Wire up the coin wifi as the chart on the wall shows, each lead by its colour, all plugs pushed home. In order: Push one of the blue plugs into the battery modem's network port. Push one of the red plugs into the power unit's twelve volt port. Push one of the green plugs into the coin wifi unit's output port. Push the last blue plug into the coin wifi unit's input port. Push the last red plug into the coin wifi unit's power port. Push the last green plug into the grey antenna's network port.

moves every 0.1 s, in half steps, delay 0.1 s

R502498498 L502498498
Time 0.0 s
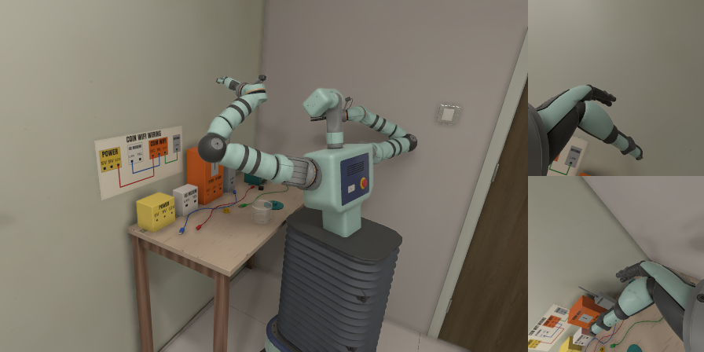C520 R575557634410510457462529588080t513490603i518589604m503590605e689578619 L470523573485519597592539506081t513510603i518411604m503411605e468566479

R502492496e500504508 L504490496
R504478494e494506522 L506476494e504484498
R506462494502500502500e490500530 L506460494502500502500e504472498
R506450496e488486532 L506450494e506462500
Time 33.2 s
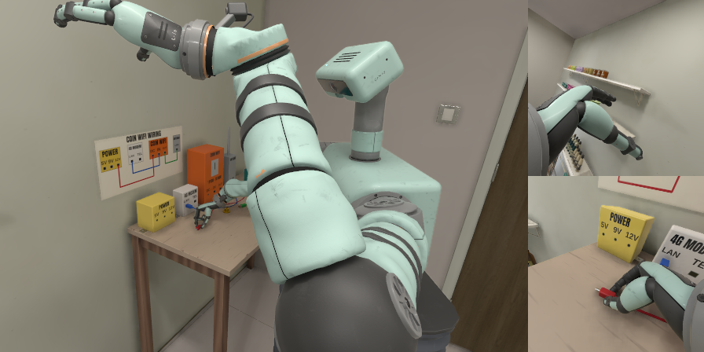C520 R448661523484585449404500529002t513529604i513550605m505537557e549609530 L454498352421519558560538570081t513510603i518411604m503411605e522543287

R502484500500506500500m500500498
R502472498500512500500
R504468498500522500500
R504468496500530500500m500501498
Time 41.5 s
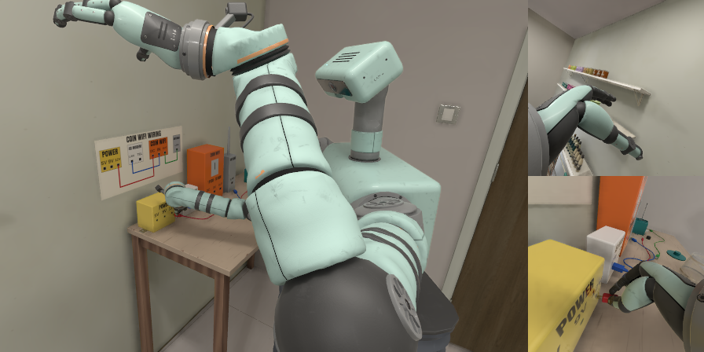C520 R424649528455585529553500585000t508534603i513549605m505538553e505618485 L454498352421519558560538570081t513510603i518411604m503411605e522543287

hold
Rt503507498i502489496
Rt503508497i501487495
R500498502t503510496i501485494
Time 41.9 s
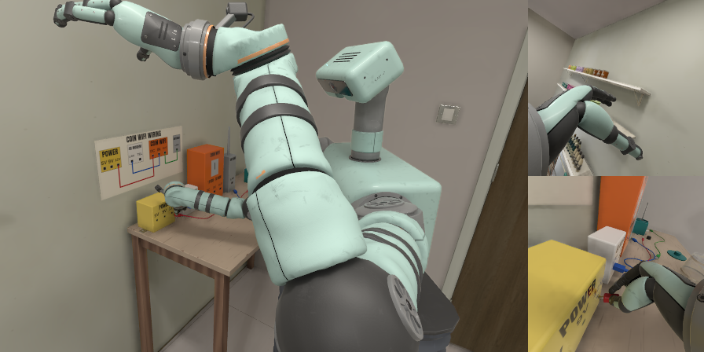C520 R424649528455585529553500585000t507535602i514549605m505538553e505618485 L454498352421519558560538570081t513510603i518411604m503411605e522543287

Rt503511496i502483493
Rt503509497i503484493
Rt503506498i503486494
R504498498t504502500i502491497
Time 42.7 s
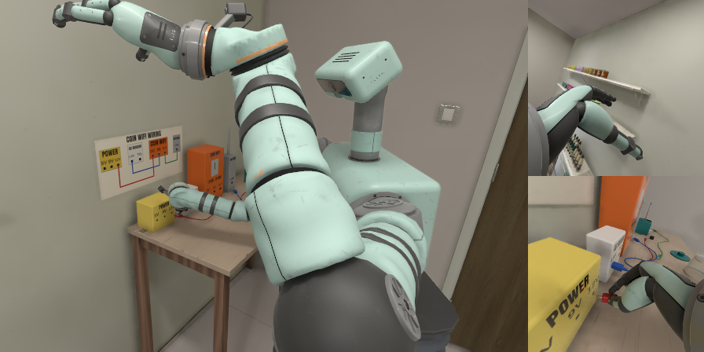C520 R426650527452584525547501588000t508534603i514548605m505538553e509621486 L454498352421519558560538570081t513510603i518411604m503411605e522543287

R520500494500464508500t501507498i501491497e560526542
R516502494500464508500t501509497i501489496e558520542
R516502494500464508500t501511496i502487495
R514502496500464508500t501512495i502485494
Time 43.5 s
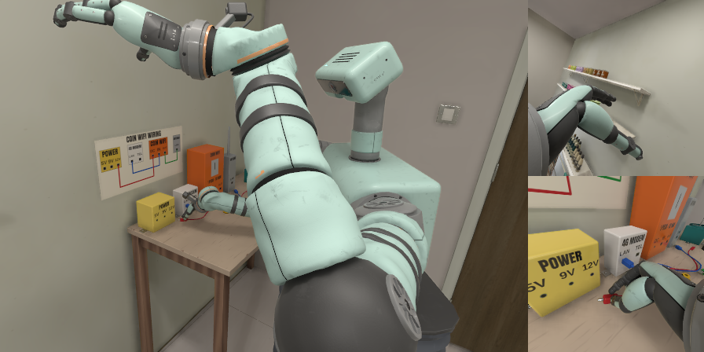C520 R432652523436577494494502600000t505537601i515548605m505538553e535629503 L454498352421519558560538570081t513510603i518411604m503411605e522543287

R508510500500464508500e538478550
R506512498500464508500e532476548
R506516498498466508500e526472544
R504516502498468508500t508512495
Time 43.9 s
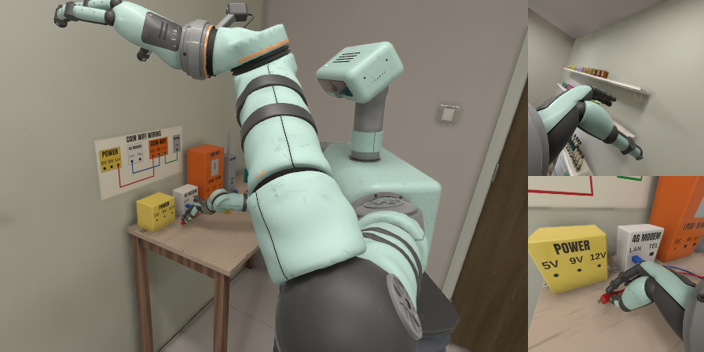C520 R434655521436573477467501594000t506538602i520545605m505538553e544624514 L454498352421519558560538570081t513510603i518411604m503411605e522543287

R504514502500478506500
R504512502500490504500
R502506502t507507498i496490495
Rt507501500i495494497
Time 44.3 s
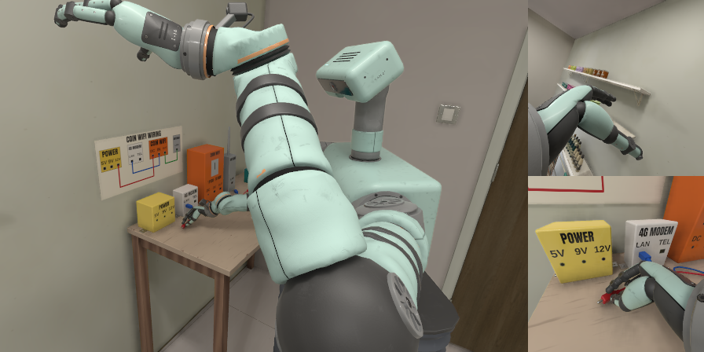C520 R434658521437570468454500589000t506538601i520545605m505538553e547620520 L454498352421519558560538570081t513510603i518411604m503411605e522543287

hold
Rt507503500i498490497
Rt506506499i500488496
Rt505510497i501486495
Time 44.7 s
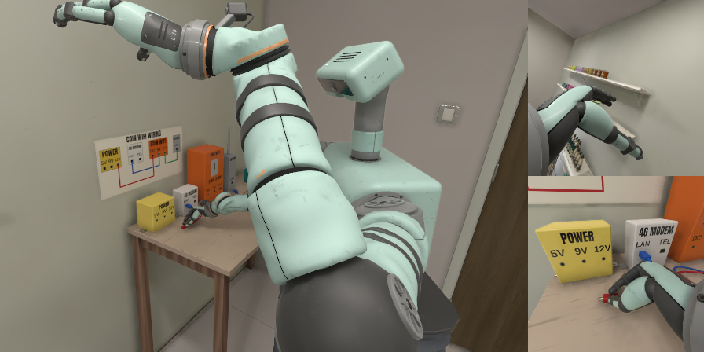C520 R434658521437570468454500589000t508534603i514548606m505538553e547620520 L454498352421519558560538570081t513510603i518411604m503411605e522543287

Rt506512496i502485494
Rt506513495i503484493
Rt505506498i502491496m500500502
Rt503493501i499503499m500500505
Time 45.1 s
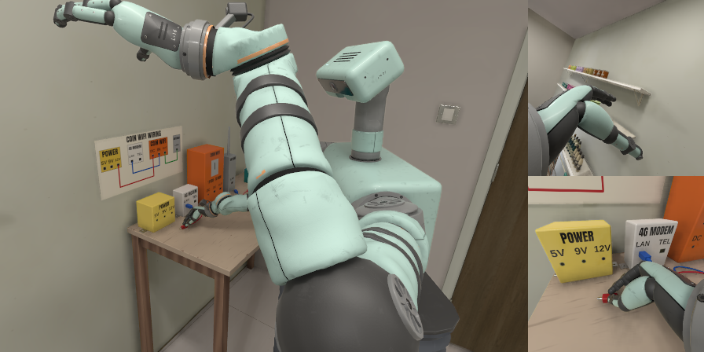C520 R434658521437570468454500589000t510536603i517547606m505538553e547620520 L454498352421519558560538570081t513510603i518411604m503411605e522543287

Rt503484502i496511500m500498507
Rt502484501i497512500m500499507
Rt501487500i497513500m500500505
Rt500495500i497510500
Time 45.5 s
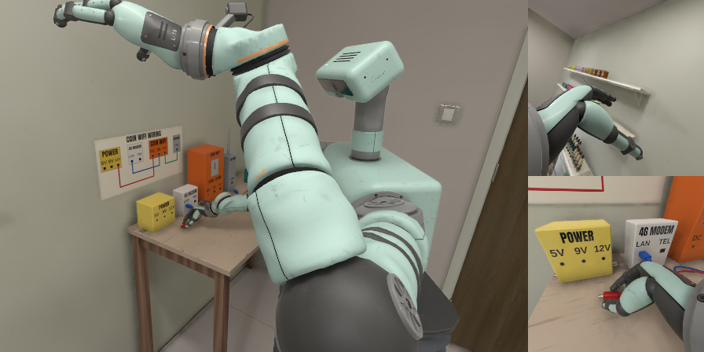C520 R434658521437570468454500589012t513522604i514557605m505536560e547620520 L454498352421519558560538570081t513510603i518411604m503411605e522543287

hold
Ri499500500
Ri501497500
Ri501496500
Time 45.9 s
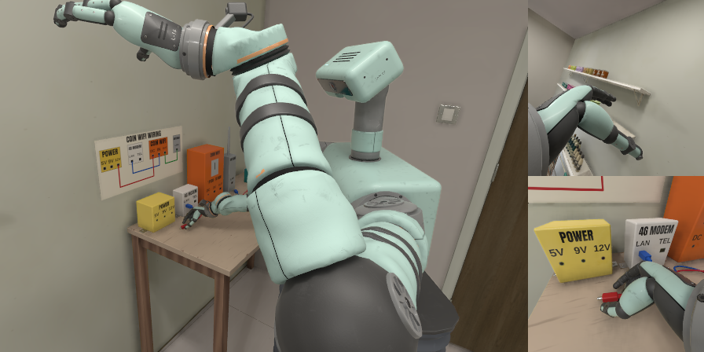C520 R434659521437570468454500589019t513518604i512563605m505537562e547621519 L454498352421519558560538570081t513510603i518411604m503411605e522543287

hold
hold
R500496502502492498500
R500496504506484494500
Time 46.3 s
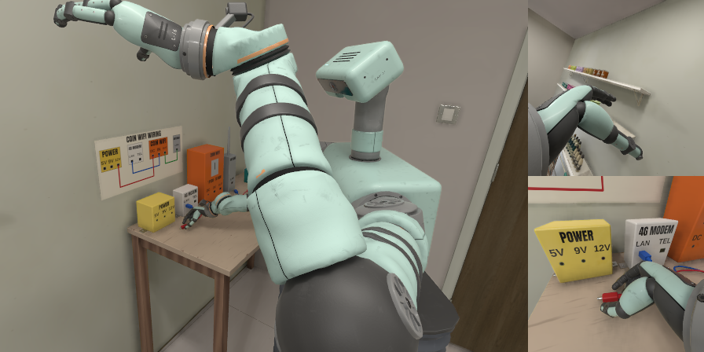C520 R434659521437571467454500589017t513519604i513560605m505537562e547620519 L454498352421519558560538570081t513510603i518411604m503411605e522543287

R500498504508476490500
R498498506508470490500
R498498506510466490500
R498498504510466488500
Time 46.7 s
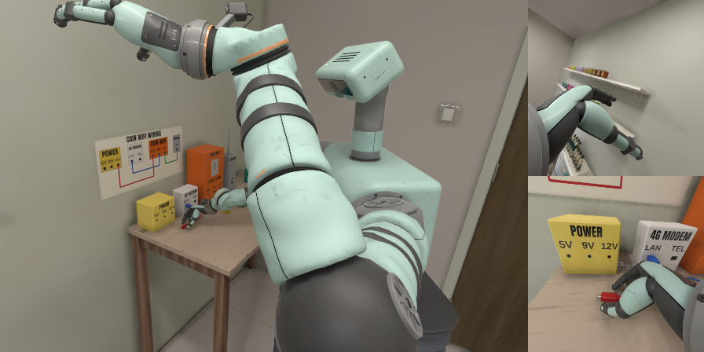C520 R434659522449577461437498578017t513519604i513560605m505537562e544612527 L454498352421519558560538570081t513510603i518411604m503411605e522543287

R500500504510468488500
R500500504508468488500
R500500504506476490500
R502500504506486494500
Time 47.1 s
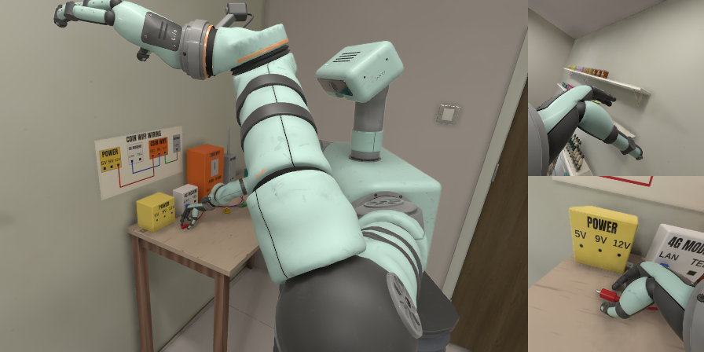C520 R434660523466583456420499560017t513519604i513560605m505537562e537598534 L454498352421519558560538570081t513510603i518411604m503411605e522543287

R502500500502492498500
hold
hold
hold
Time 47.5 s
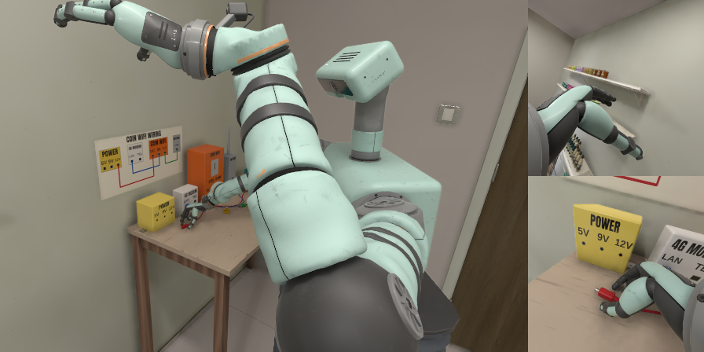C520 R434661523470585456417500556017t514519605i513560605m505537562e534594535 L454498352421519558560538570081t513510603i518411604m503411605e522543287

Rt499502500i500498500
Rt499504500i500495500
hold
Rt499505500i500495500
Rt499505500i500495500
Rt499505500i500495500
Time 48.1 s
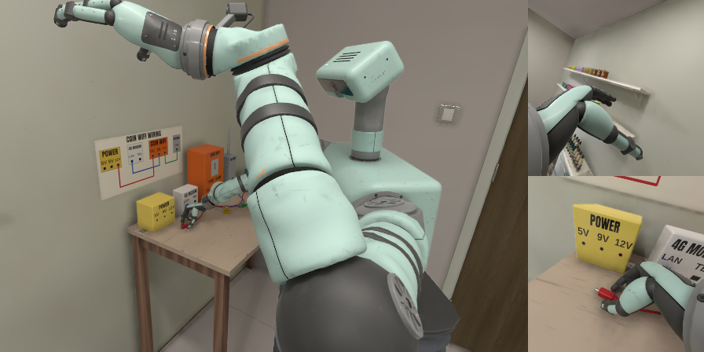C520 R434661524470585456417500556011t514522605i513555605m505537562e534593535 L454498352421519558560538570081t513510603i518411604m503411605e522543287

Rt499505500i500494500
Rt499505500i501494500
Rt499506500i501494500
R502500498t499503499
